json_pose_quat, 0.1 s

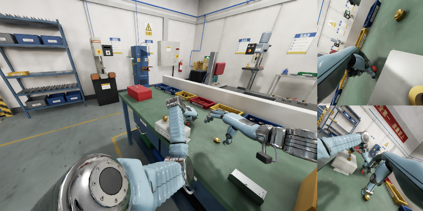R 561 249 120, 7 35 -93, 18 92 36, 100, tips 16 31 126, 25 147 127, 6 147 127, -11 148 122, -28 151 106. L 628 459 20, 2 37 -93, -98 20 6, 9, tips 16 -65 127, 16 -112 127, 6 -69 81, -10 -63 71, -21 -61 63. Camera 129 77 435, 50 75 -44, 83 -56 0
{"right": {"position": [0.561, 0.249, 0.120], "rotation": [0.016, 0.093, 0.979, 0.182], "gripper": 0.100, "thumb": [0.016, 0.031, 0.126], "index": [0.025, 0.147, 0.127], "middle": [0.006, 0.147, 0.127], "ring": [-0.011, 0.148, 0.122], "little": [-0.028, 0.151, 0.106]}, "left": {"position": [0.628, 0.459, 0.020], "rotation": [0.129, -0.615, 0.765, 0.140], "gripper": 0.009, "thumb": [0.016, -0.065, 0.127], "index": [0.016, -0.112, 0.127], "middle": [0.006, -0.069, 0.081], "ring": [-0.010, -0.063, 0.071], "little": [-0.021, -0.061, 0.063]}}

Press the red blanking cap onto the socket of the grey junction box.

{"right": {"middle": [0.007, 0.147, 0.128], "ring": [-0.011, 0.149, 0.122]}, "left": {"position": [0.628, 0.459, 0.021], "gripper": 0.002, "thumb": [0.016, -0.071, 0.128], "index": [0.017, -0.109, 0.127], "middle": [0.007, -0.069, 0.080], "ring": [-0.010, -0.063, 0.070], "little": [-0.020, -0.061, 0.061]}}
